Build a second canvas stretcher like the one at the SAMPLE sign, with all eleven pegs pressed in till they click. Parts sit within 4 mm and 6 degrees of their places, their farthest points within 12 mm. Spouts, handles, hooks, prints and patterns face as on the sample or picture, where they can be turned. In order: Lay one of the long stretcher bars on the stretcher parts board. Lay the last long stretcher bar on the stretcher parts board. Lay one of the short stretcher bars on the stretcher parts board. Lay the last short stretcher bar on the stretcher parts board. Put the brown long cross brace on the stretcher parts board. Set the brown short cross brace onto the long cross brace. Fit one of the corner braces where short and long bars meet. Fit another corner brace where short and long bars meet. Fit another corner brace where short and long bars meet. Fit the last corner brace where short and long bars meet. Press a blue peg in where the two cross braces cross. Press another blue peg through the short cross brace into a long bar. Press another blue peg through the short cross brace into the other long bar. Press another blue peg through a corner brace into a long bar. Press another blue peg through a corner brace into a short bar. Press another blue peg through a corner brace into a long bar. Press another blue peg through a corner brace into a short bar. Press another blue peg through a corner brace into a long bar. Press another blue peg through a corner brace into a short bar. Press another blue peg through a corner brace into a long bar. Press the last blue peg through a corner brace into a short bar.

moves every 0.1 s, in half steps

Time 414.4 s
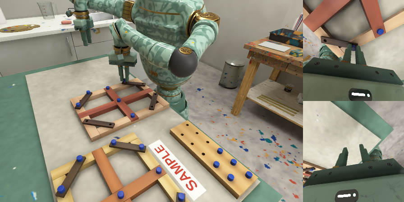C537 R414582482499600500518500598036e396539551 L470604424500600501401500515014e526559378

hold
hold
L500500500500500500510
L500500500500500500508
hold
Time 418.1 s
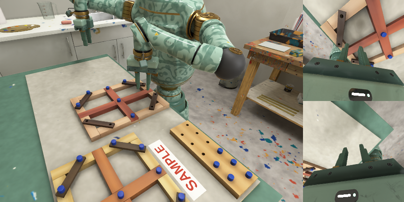C537 R414582482499600500518500598036e396539551 L495598396500600501401500515029e562556370

L571500421e593510510
L568500424
L569500422
L569498422
L569498422
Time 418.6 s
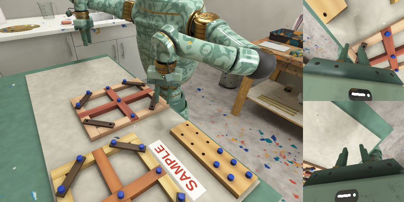C537 R414582482499600500518500598036e396539551 L513598374500600501401500515029e585557374

L569500422
L569500422
L568498424
L568498424
L568498421
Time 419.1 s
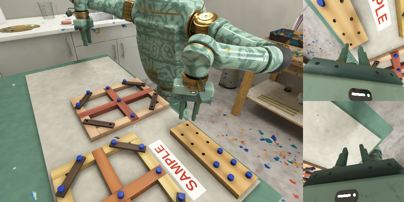C537 R414582482499600500518500598036e396539551 L532598353500600502401499515029e599555380

L568500421
L567504425
L559510432
L548516443
L533518460
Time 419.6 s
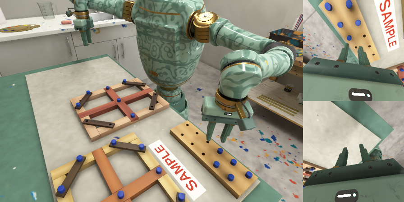C537 R414582482499600500518500598036e396539551 L549600333500600502401499515029e602555382

L520516475
L509510489
hold
hold
hold
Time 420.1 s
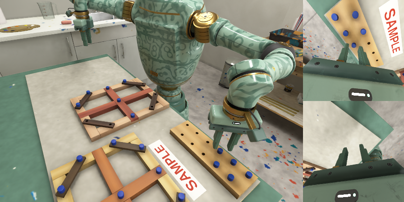C537 R414582482499600500518500598036e396539551 L552603329500600501401500515029e602555382

hold
hold
hold
L500510500
L500520500499500499500
L499522501
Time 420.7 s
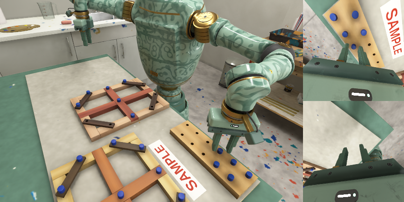C537 R414582482499600500517500598036e396539551 L552606329500600500401500515029e602556382

L499518501
hold
L501502501
hold
L501500501500500500471
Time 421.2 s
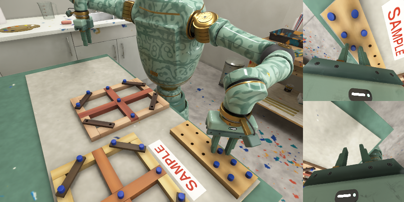C537 R414582482499600500518500598036e396539551 L552608330501600500401500515025e602556382

hold
L500498500
hold
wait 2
L501482501
L501464501
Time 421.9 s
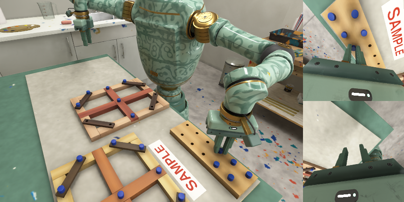C537 R414582482499600500518500598036e396539551 L552606329501600500401500515014e602556382

L500448503
L494442511
L477458536
L459478561
L450492575
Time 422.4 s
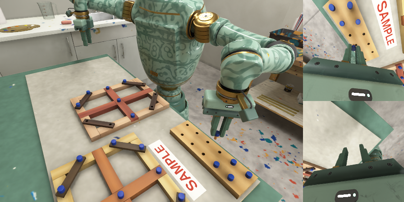C537 R414582482499600500518500598036e396539551 L547595337501600500401501515014e602554382

L446498582
L444500587
L443502588
L442502587
L443502585
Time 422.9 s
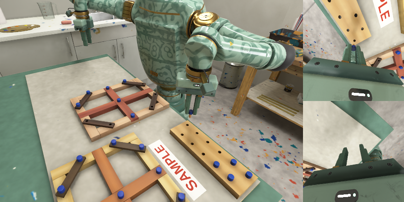C537 R414582482499600500518500598036e396539551 L532594360501600500401501515014e600554381

L445500584503500503500
L444500587
L443500585
L443502585
L443500585
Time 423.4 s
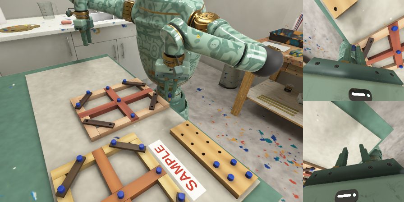C537 R414582482499600500518500598036e396539551 L517595383500600500401500515014e587556375

L443500585
L443500585
L445500584
L446500582
L447500581
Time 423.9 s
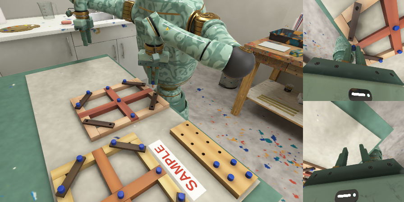C537 R414582482499600500518500598036e396539551 L501595406500600500401500515014e563555370

L452506574
L461514560
L471516542
L483514525
L493510513501500501500
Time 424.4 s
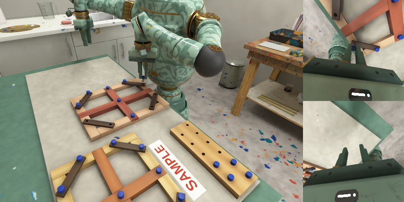C537 R414582482499600500517500598036e396539551 L492598420500600500401500515014e544555371

L499504504
hold
hold
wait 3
L500502500
L500506500
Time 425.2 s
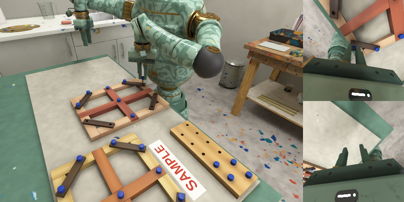C537 R414582482499600500518500598036e396539551 L491599421500600501401500515014e544556371

L500508500
L500508500
L500510500
L501510501
L501508501
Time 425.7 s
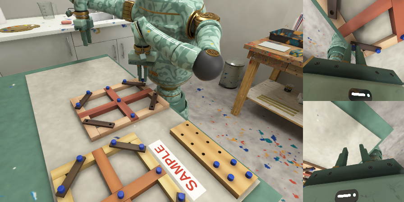C537 R414582482499600500518500598036e396539551 L491602421500600501401500515014e544558371

L500508500
L500510500
L500512500
L500512500
L500512500
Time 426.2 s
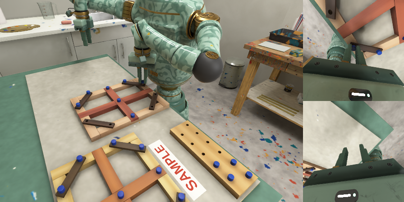C537 R414582482499600500518500598036e396539551 L491604421500600501401500515014e544560372

L501512501
hold
L500500500
L500498500
hold
